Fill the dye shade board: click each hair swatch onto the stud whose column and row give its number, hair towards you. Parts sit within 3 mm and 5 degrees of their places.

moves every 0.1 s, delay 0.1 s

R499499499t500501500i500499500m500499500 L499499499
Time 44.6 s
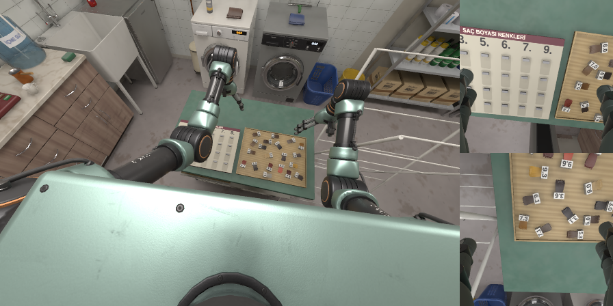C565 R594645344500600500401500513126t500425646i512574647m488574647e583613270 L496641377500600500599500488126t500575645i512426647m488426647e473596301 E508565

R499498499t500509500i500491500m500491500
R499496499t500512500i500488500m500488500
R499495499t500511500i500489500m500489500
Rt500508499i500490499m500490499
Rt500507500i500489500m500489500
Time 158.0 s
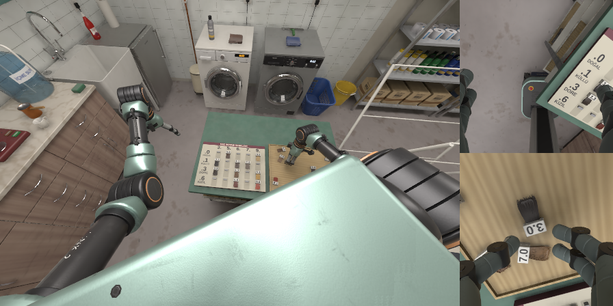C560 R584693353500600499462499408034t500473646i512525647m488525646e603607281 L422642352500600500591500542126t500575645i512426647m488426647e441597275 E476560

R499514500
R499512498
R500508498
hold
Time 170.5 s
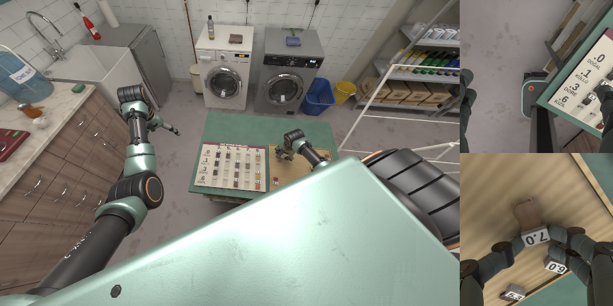C560 R579699362510598516432495573021t500481645i512520647m488517646e593614280 L422642352500600500591500542126t500575645i512426647m488426647e442597275 E476560

Rt500513495m500491497
R500493498t500511496i500487496
R500483498t500507498i500487496m500500501
R497477499t500506498m500502501
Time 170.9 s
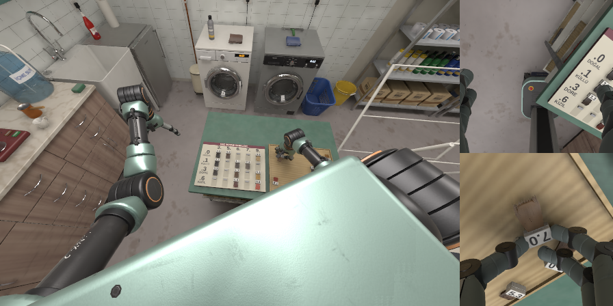C560 R579696362510598516432495573014t500484644i512522647m488508643e595613280 L422642352500600500591500542126t500575645i512426647m488426647e442597275 E476560

R494477499500498500500t500505499i500488497m500503501
R484480500500495500500t500504499i500490497m500503501
R469485501500492500500t500503499m500503501
R454489502500489500500t500503499i500492498m500503501
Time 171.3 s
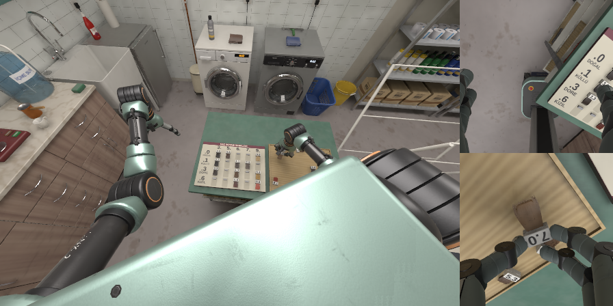C560 R572688362509598517427495568017t500482645i512521647m488511644e594613280 L422642352500600500591500542126t500575645i512426647m488426647e441597275 E476560

R445492503499486500500t500503499
R440496503499484500500i500491498m500502501
R438499503500484500500
R439502502500484500500t500504499
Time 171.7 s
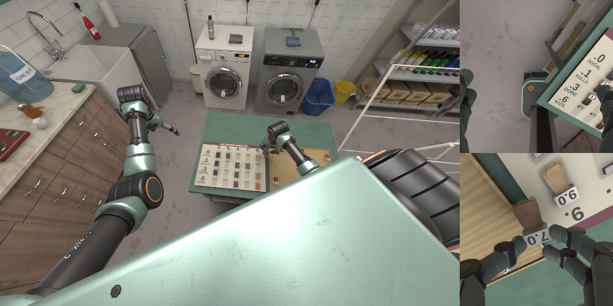C560 R549687364505598517414496551019t500481645i512521647m488514645e576622280 L422642352500600500591500542126t500575645i512426647m488426647e442597275 E476560

R444504501500485500500
R455506501499488500500
R470506500500492501500t500504499i500493498
R483505500500496501500i500494498m500501500
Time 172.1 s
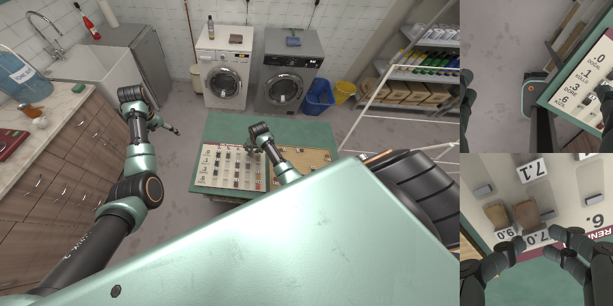C560 R530689365502598517407496536019t500481645i512520647m488514645e560625281 L422642352500600500591500542126t500575645i512426647m488426647e442597275 E476560

R494502499500498500500t500503499
hold
R500499498
Rt500504499i500493498
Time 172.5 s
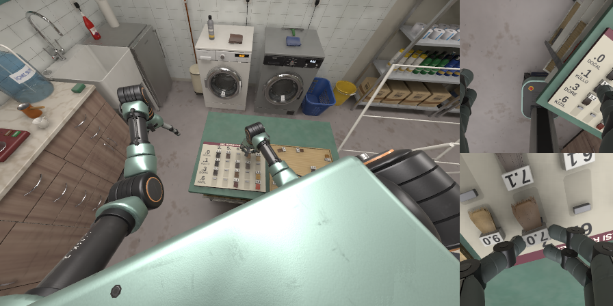C560 R528690365502598517406496534020t500480645i512520647m488515645e558625281 L422642352500600500591500542126t500575645i512426647m488426647e442597275 E476560

Rt500505499
R500500499m500499500
R500504499500503502500
R501508500500504503500
R501509499500503502500t500504498i500494498m500501500
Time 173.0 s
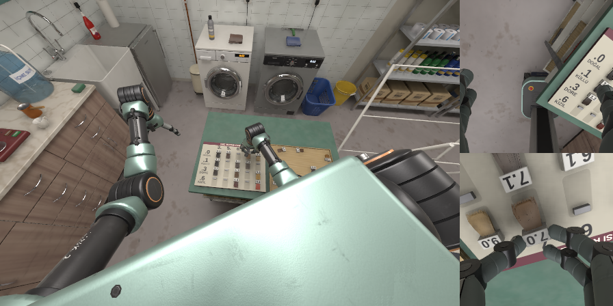C560 R528692365500599517407494537019t500481646i512520647m488514645e559625281 L422642352500600500591500542126t500575645i512426647m488426647e442597275 E476560

R500508499500501501500t500503499
R499507499t500502499i500495499m500502501
R499506499t500503499i500494498
Rt500504499i500493498m500499500
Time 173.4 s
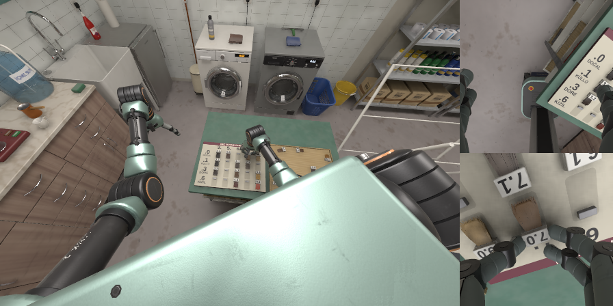C560 R528696365500599517408493538021t500480645i512520647m488516646e558625282 L422642352500600500591500542126t500575645i512426647m488426647e442597275 E476560

hold
hold
Rt500502499i500497499m500501500
R500498499t500500499i500501500
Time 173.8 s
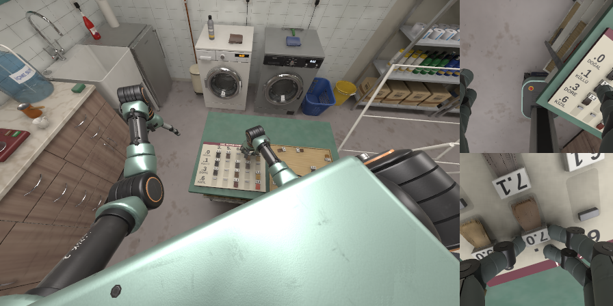C560 R528696365499599517408493538020t500480646i512520647m488515646e558625282 L422642352500600500591500542126t500575645i512426647m488426647e442597275 E476560

R500497499t500498500i500502500m500503500
R500496499t500497500i500503500m500504500
R500494499t500496500i500504500m500505500
R500491499t500496500i500504500m500507501
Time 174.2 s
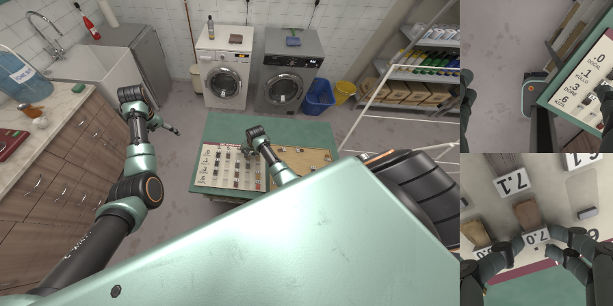C560 R528695365499599517408493538026t500477645i512523647m488519646e558625282 L422642352500600500591500542126t500575645i512426647m488426647e442597275 E476560

R498489499t500497500i500502500m500506501
R495490500
R490493502500500501500t500499500
R486496503500500502500
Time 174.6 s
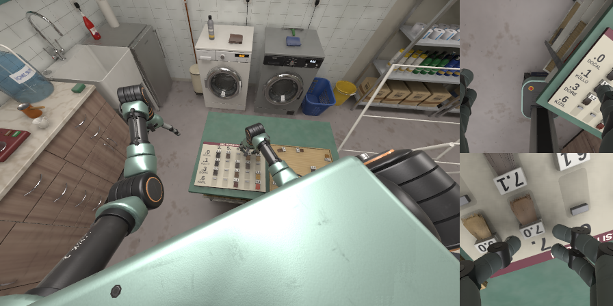C560 R526691366499599517408493538033t500474645i512525647m488524647e557625282 L422642352500600500591500542126t500575645i512426647m488426647e442597275 E476560

R486500502500500502500m500501500
R490503501
R496507500
R500509499
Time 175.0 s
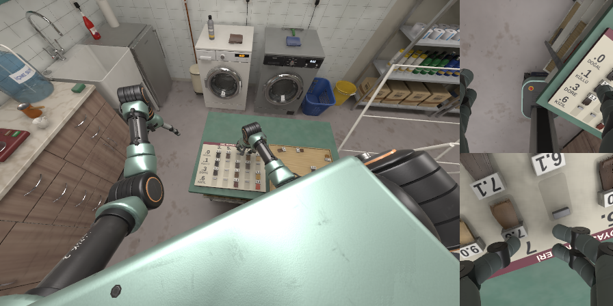C560 R522693367497599517408491538033t500474645i512525647m488525647e554624283 L422642352500600500591500542126t500575645i512426647m488426647e442597275 E476560

R502510498
R502512499500500501500
Rt500498502
Rt500497503
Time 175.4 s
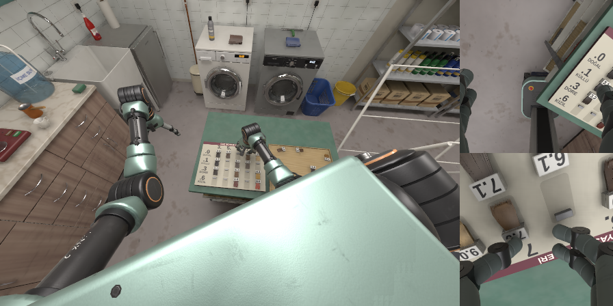C560 R523694368498599517408491538031t500477644i512525647m488525647e554624286 L422642352500600500591500542126t500575645i512426647m488426647e442597277 E476560

Rt500496503
Rt500495503
hold
R501504499t500495503
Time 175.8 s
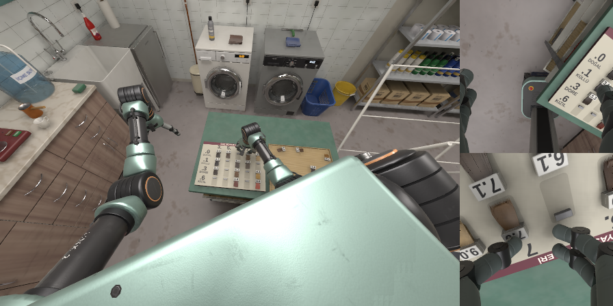C560 R523693368498599517408492538032t500476644i512525647m488525647e554624286 L422642353500600500591500542126t500575645i512426647m488426647e442597277 E476560

R502497499t500495503
R506491497500502502500t500495503
R513487493500506501500t500496502
R527486485498513500500t500501499
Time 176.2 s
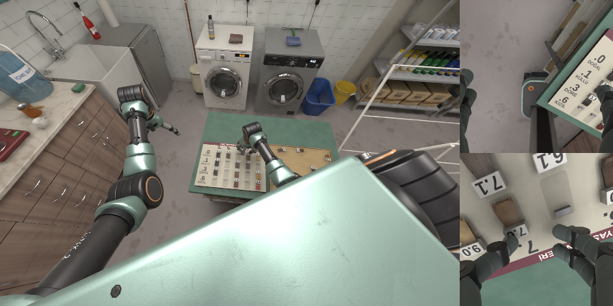C560 R525690365498599516409491541037t500471648i512525647m488525647e557624282 L422643351500600500591500542126t500575645i512426647m488426647e442597275 E476560

R542489478497520499500t500503498
R556492472496527499500
R564495469495532498500
R569496468495535497500
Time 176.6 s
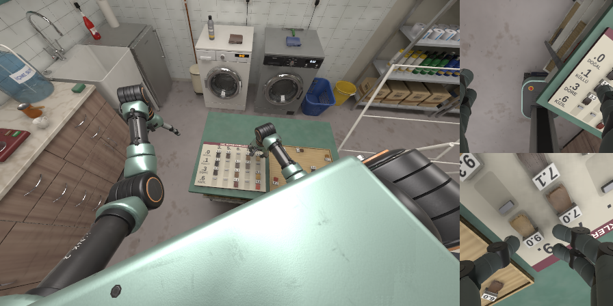C560 R546687356504599510430496571034t500474646i512525647m488525647e576623277 L422642352500600500591500542126t500575645i512426647m488426647e442597276 E476560

R568497469495535496500
R568497468496534495500
R568498466497535494500
R568498466498534493500
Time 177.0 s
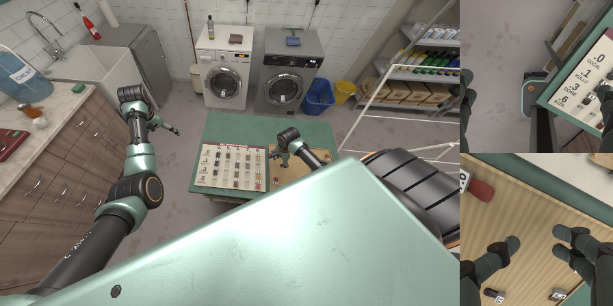C560 R575687343514599500472503596034t500474646i512525647m488525647e601610272 L422642352500600500591500542126t500575645i512426647m488426647e442597275 E476560

R568499466499534492500
R567500468500534491500
R567501468500534491500
R568502467501534490500
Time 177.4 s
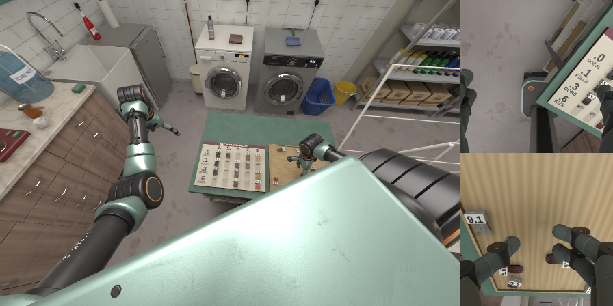C560 R599687331522597492514505599034t500474646i512525647m488525647e616595272 L422642352500600500591500542126t500575645i512426647m488426647e441597276 E476560

R566503467502533489500
R564504468503532489500
R557504472503528490500
R542504479503520492500
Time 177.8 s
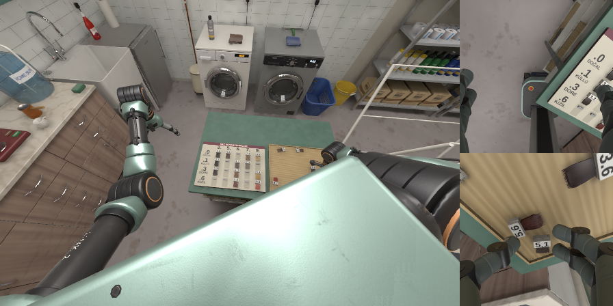C560 R629689317531593482560495580034t500474646i512525647m488525647e626576275 L421642352500600500591500542126t500575645i512426647m488426647e441597276 E476560

R526503486502513495500
R511501493501506497500
hold
hold
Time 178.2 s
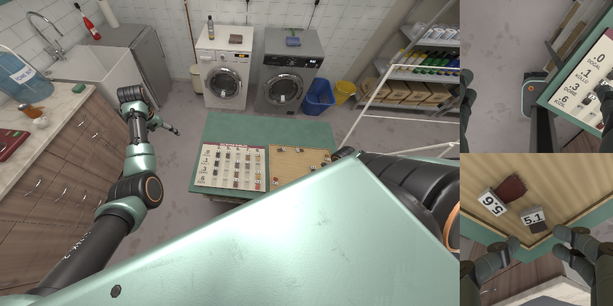C560 R637690314533592480569491571034t500474646i512525647m488525647e627576275 L421642352500600500591500542126t500575645i512426647m488426647e441597276 E476560

hold
R500506498500499500500
R500512498
R500515498500499500500
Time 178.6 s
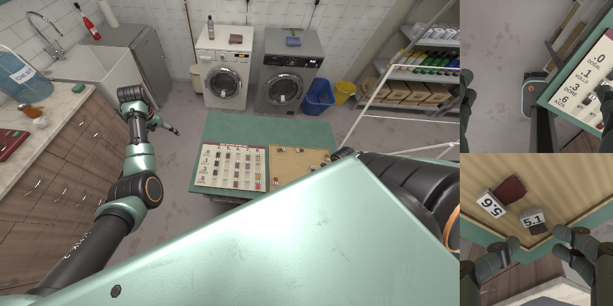C560 R637693314533592480569491572034t500474646i512525647m488525647e625580272 L421642352500600500591500542126t500575645i512426647m488426647e441597275 E476560

R500514499
R499511499
R499508498
R499503499
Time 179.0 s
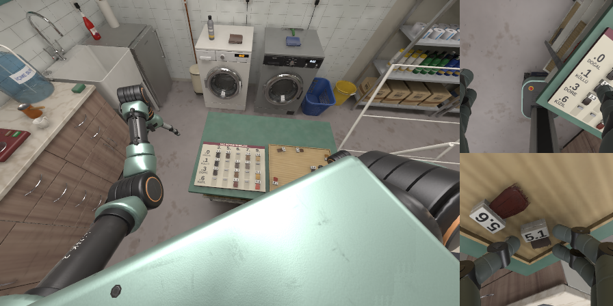C560 R637698314534592480568491572034t500474646i512525647m488525647e622588270 L421642352500600500591500542126t500575645i512426647m488426647e441597276 E476560

hold
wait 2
Rt500505500i500494500m500495500
hold
Rt500505500i500494500m500495500
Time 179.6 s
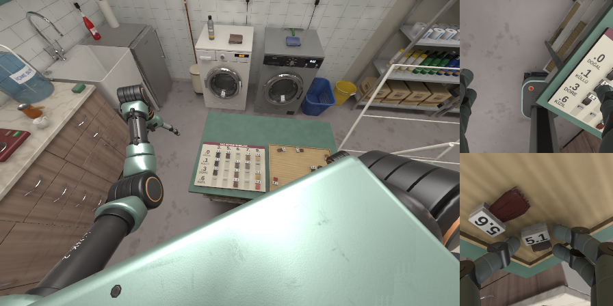C560 R637699314534592480568491572030t500476646i512523647m488523647e621588269 L421642352500600500591500542126t500575645i512426647m488426647e441597276 E476560

Rt500501500i500498500m500499500
Rt500506498i500495498m500496499
Rt500511496i500491497m500492498
R500493498t500514495i500489496m500490497
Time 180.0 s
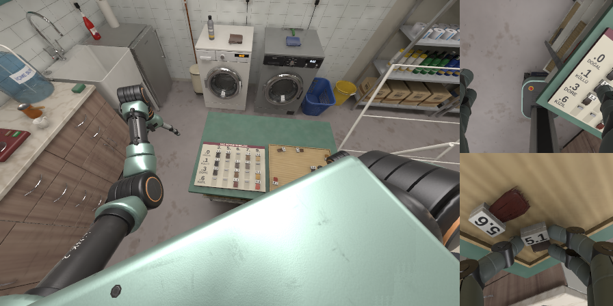C560 R637699314534592480568491572023t500479645i512520647m488519646e621588269 L421642352500600500591500542126t500575645i512426647m488426647e441597276 E476560

R500483499t500511496m500493498
R498477499i500488496
R493478500500501500500t500507498i500489497
R482483503500504501500t500506498i500490497m500501500
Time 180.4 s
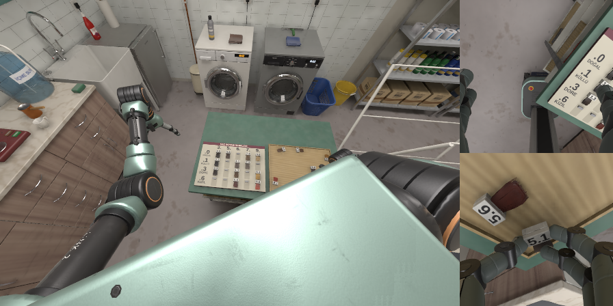C560 R636692314534592480568490573016t500482644i512521647m488511644e626578273 L421642352500600500591500542126t500575645i512426647m488426647e441597276 E476560

R467488507500508501500t500505499i500491498m500502501
R452492511500512500500t500504499m500503501
R440493514500515500500i500492498
R435494515500516500500t500504499m500502501
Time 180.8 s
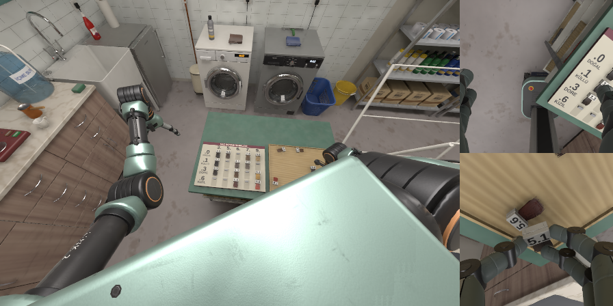C560 R621688318531592476577491563018t500482645i512521647m488513645e622585273 L421642352500600500591500542126t500575645i512426647m488426647e441597275 E476560

R434495515500515500500t500503499i500493498m500502501
R433496516500515500500
R433497516499516500500t500502499m500502500
R432498517499516500500i500494498
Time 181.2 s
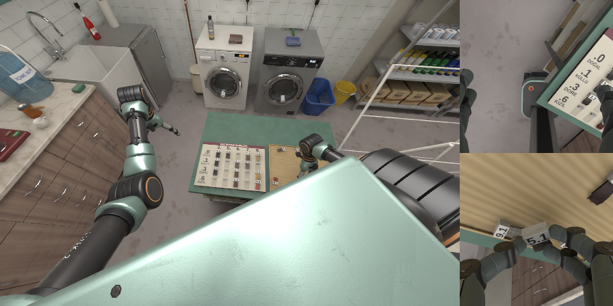C560 R597687323525592471588491547019t500481645i512521647m488514646e611601273 L421642352500600500591500542126t500575645i512426647m488426647e441597276 E476560

R431498517500516500500i500493498
R433498517500516499500t500504499i500493498
R433499517500516499500t500506498i500492497m500498499
R431499518500516500500t500507498i500491497
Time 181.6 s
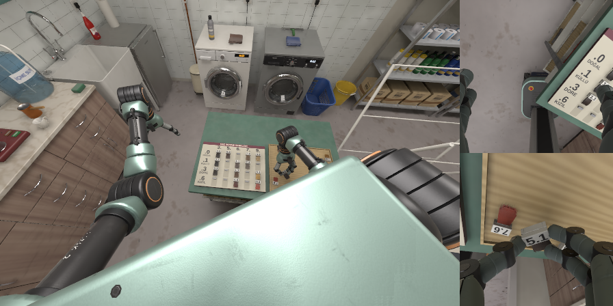C560 R569686330518592465596491525021t500480645i512520647m488516645e588617278 L422642352500600500591500542126t500575645i512426647m488426647e442597275 E476560

R432500517500515500500
R431500518500516500500t500507498m500498500
R430501519501516500500m500499500
R432501520501516500500
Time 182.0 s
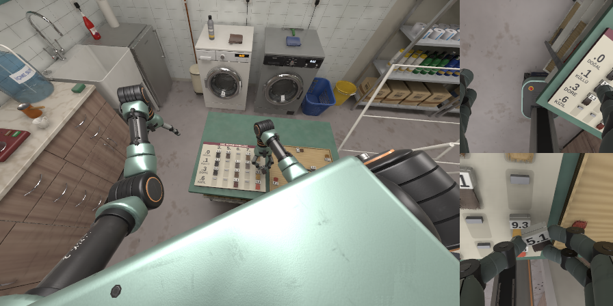C560 R537686339509591461600491500019t500481645i512520647m488514645e557622289 L422642352500600500591500542126t500575645i512426647m488426647e442597275 E476560

R431502519500516500500
R434503519500515501500t500505498i500492498m500501500
R438504518501514501500i500493498
R451503514501512500500t500505499i500492498
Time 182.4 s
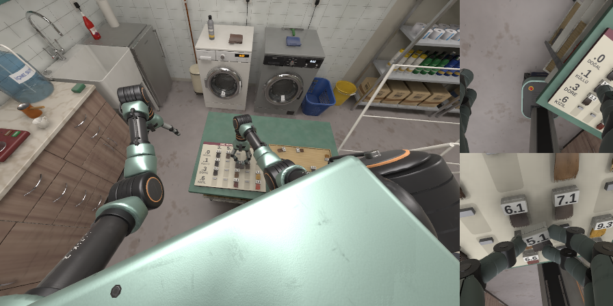C560 R509688347500591459597491478019t500481645i512520647m488514645e538615301 L422642352500600500591500542126t500575645i512426647m488426647e442597275 E476560

R467502509501508500500
R483502504501505500500i500491497
R493500501
Ri500492498
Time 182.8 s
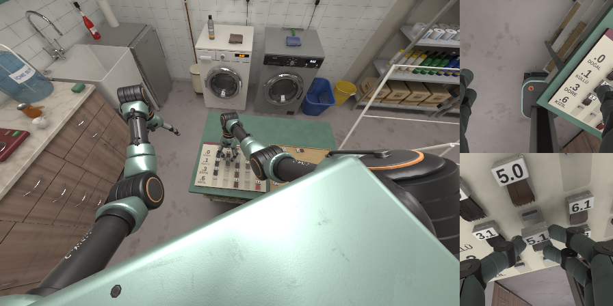C560 R496690351496592460594490468019t500481645i512520647m488514645e532610306 L422643351500600500591500542126t500575645i512426647m488426647e443597275 E476560

Ri500493498
Rt500504498
Rt500504499i500493498m500501501
hold
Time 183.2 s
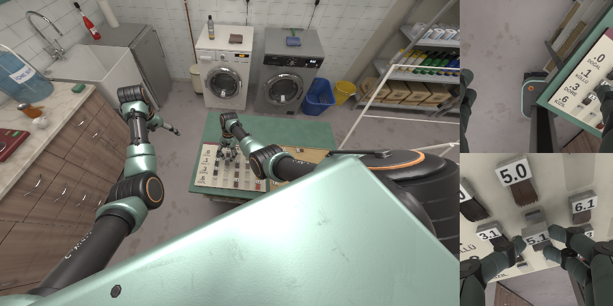C560 R496689351496592460594490468019t500481645i512520647m488514645e531610306 L422642352500600500591500542126t500575645i512426647m488426647e442597275 E476560

R501500498
R502500498
Ri500494498
Rt500503499
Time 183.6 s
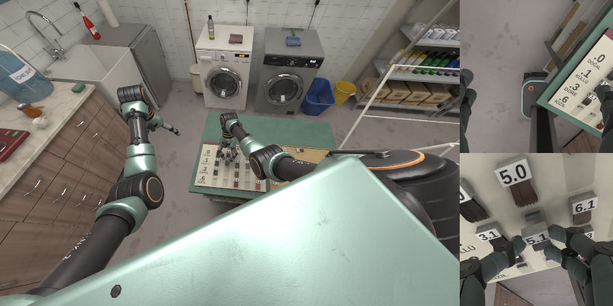C560 R496690351496592460594491468020t500480646i512520647m488515646e532610306 L422642352500600500591500542126t500575645i512426647m488426647e442597275 E476560

Rm500501500
R500499499i500495499
R500503499500501500500t500503499
R500508499500502500500i500494498
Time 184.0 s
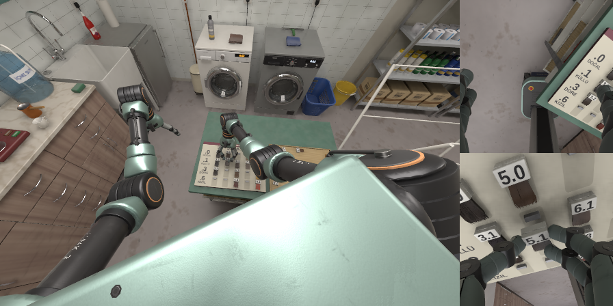C560 R496690351496592460594491468021t500480646i512520647m488516646e532610306 L422642352500600500591500542126t500575645i512426647m488426647e442597275 E476560

R500509499500502500500
R500508499
R500507499t500504499
R501506499m500499500
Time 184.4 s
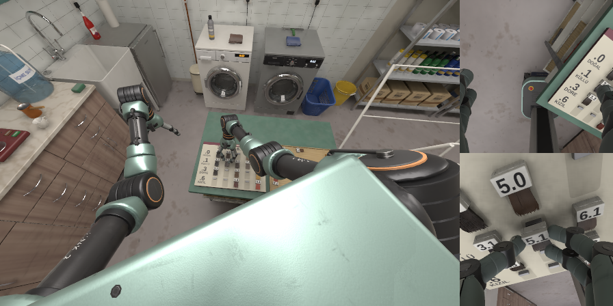C560 R496694351495591460593490466021t500480646i512520647m488516646e531608309 L422642351500600500591500542126t500575645i512426647m488426647e442597275 E476560

Rt500505499
hold
Rt500505498i500494498
hold
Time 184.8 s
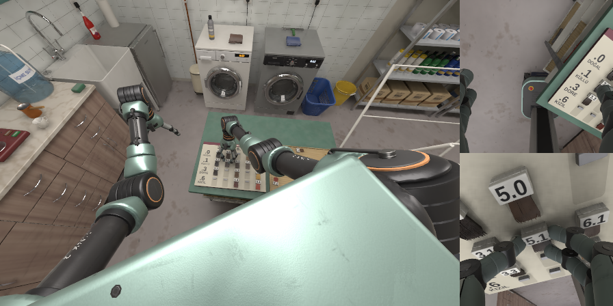C560 R496696352495592460593490466020t500480646i512520647m488515646e530607310 L422642351500600500591500542126t500575645i512426647m488426647e442597275 E476560

Rt500503499i500495499m500501500
hold
R500498497t500504499i500493498m500501500
Rm500499500
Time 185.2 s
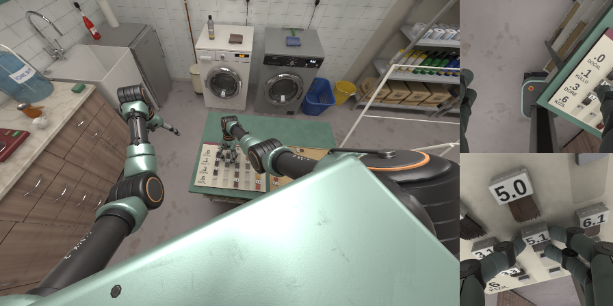C560 R496696352495592460593490466021t500480646i512520647m488516646e530607309 L422642351500600500591500542126t500575645i512426647m488426647e442597275 E476560

hold
hold
R500498498t500502499i500497499m500501500
R500497498t500501500i500500501m500501500
Rt500498500i500502500m500503500
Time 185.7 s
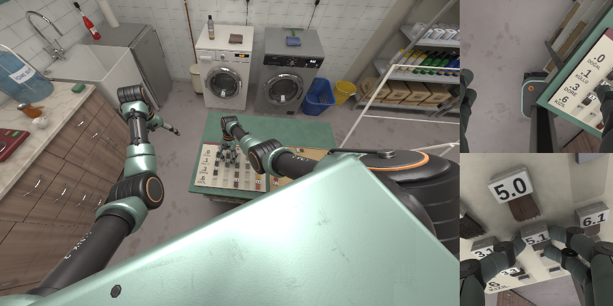C560 R496696351495592460593490466021t500480646i512520647m488516646e530607309 L422642351500600500591500542126t500575645i512426647m488426647e442597275 E476560

R500497498t500497500i500503500m500504500
R500494498t500496500i500504499m500505500
R501490498t500495500i500504500m500506501
R503488498m500505501
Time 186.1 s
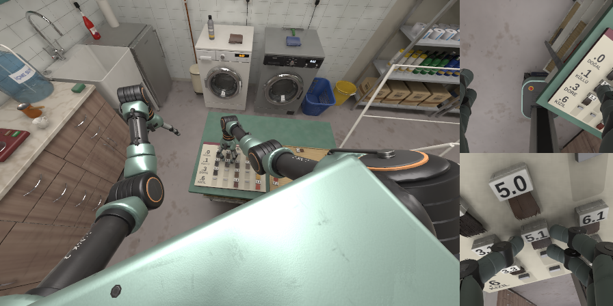C560 R496694351495592460593490466028t500477646i512523647m488520646e531609308 L422642351500600500591500542126t500575645i512426647m488426647e442597275 E476560

R506489497500500499500t500498500i500501500m500504501
R510492497500500497500
R514497496499500496500
R514500496m500501500
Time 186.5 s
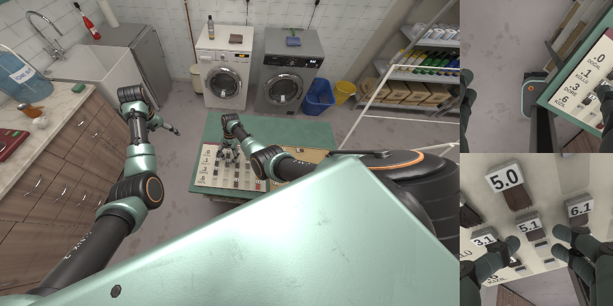C560 R499691351497592460593488466033t500474646i512525647m488524647e533611305 L422642352500600500591500542126t500575645i512426647m488426647e442597275 E476560

R510503497500500498500
R504507498
R500509498
R499510498t500499500
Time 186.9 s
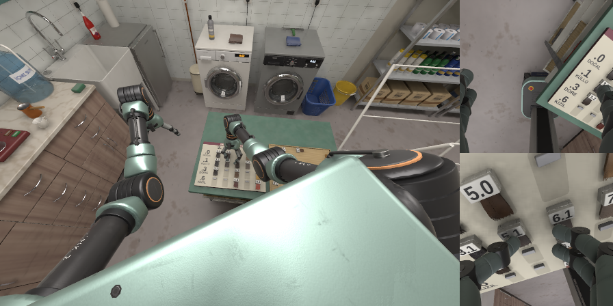C560 R502692351499592460593486466032t500476645i512525647m488525647e533611306 L422642352500600500591500542126t500575645i512426647m488426647e442597275 E476560

R501512498
R502511498t500495502
Rt500492503
Rt500491504
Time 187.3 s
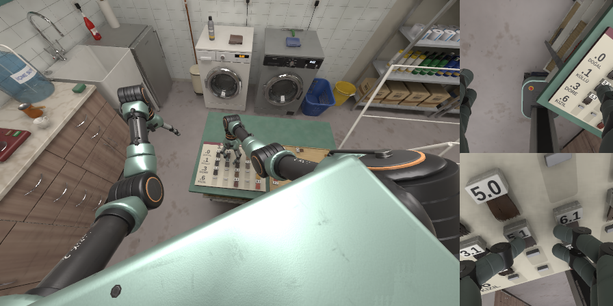C560 R501694352498592460593487466028t500480643i512526646m488525647e533610309 L422642352500600500591500542126t500575645i512426647m488426647e442597277 E476560

Rt500489504
R504508497t500488504
R504503497t500487505i500498500
R504497497t500486505
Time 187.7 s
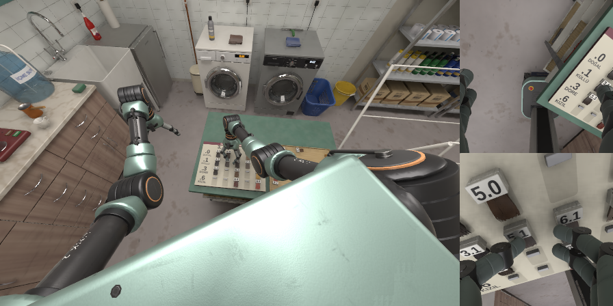C560 R501693352498592460593487466029t500478644i512525647m488525647e533610308 L422643352500600500591500542126t500575645i512426647m488426647e442597277 E476560

R506492496500501499500t500486504
R509489493501501499500t500488503i500501500
R520488486504501499500t500498500i500501500
R531489479506502499500t500506498
